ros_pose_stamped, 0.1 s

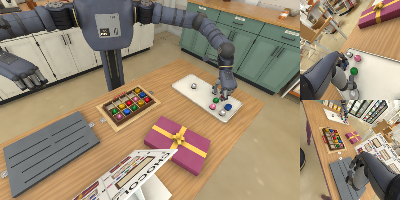R 500 -299 179, 0 0 -100, 50 87 0, 0, tips 17 35 107, 18 58 108, 7 43 74, -10 40 66, -21 39 60. L 603 447 25, 0 0 -100, -98 18 -1, 22, tips 17 -21 106, 17 -73 108, 6 -44 74, -10 -40 66, -21 -39 59. Base. Camera 966 -67 515, -64 26 -72, 33 94 4
right_pose: {position: {x: 0.5004, y: -0.2994, z: 0.1793}, orientation: {x: -0.258, y: -0.966, z: 0.000, w: 0.000}}
right_gripper: {position: 0.0004}
right_thumb: {thumb_x: 0.0172, thumb_y: 0.0352, thumb_z: 0.1067}
right_index: {index_x: 0.0183, index_y: 0.0581, index_z: 0.1081}
right_middle: {middle_x: 0.0065, middle_y: 0.0431, middle_z: 0.0739}
right_ring: {ring_x: -0.0101, ring_y: 0.0401, ring_z: 0.0658}
right_little: {little_x: -0.0211, little_y: 0.0388, little_z: 0.0596}
left_pose: {position: {x: 0.6030, y: 0.4469, z: 0.0252}, orientation: {x: -0.638, y: 0.770, z: -0.003, w: 0.001}}
left_gripper: {position: 0.0223}
left_thumb: {thumb_x: 0.0166, thumb_y: -0.0210, thumb_z: 0.1063}
left_index: {index_x: 0.0167, index_y: -0.0728, index_z: 0.1077}
left_middle: {middle_x: 0.0063, middle_y: -0.0436, middle_z: 0.0741}
left_ring: {ring_x: -0.0097, ring_y: -0.0404, ring_z: 0.0659}
left_little: {little_x: -0.0215, little_y: -0.0391, little_z: 0.0593}
base: {forward: 0.0000, left: 0.0000, turn_left: 0.000}

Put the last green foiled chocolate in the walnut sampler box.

right_pose: {position: {x: 0.5004, y: -0.2996, z: 0.1792}, orientation: {x: -0.258, y: -0.966, z: -0.001, w: 0.000}}
right_gripper: {position: 0.0010}
right_index: {index_x: 0.0182, index_y: 0.0580, index_z: 0.1081}
right_middle: {middle_x: 0.0065, middle_y: 0.0439, middle_z: 0.0738}
right_ring: {ring_x: -0.0102, ring_y: 0.0404, ring_z: 0.0653}
right_little: {little_x: -0.0216, little_y: 0.0395, little_z: 0.0589}
left_pose: {position: {x: 0.6040, y: 0.4463, z: 0.0217}, orientation: {x: -0.638, y: 0.770, z: -0.003, w: 0.001}}
left_gripper: {position: 0.0224}
left_thumb: {thumb_x: 0.0166, thumb_y: -0.0208, thumb_z: 0.1063}
left_index: {index_x: 0.0168, index_y: -0.0729, index_z: 0.1077}
left_middle: {middle_x: 0.0063, middle_y: -0.0436, middle_z: 0.0742}
left_ring: {ring_x: -0.0097, ring_y: -0.0404, ring_z: 0.0655}
left_little: {little_x: -0.0211, little_y: -0.0383, little_z: 0.0586}
base: {forward: -0.0002, left: 0.0000, turn_left: 0.000}
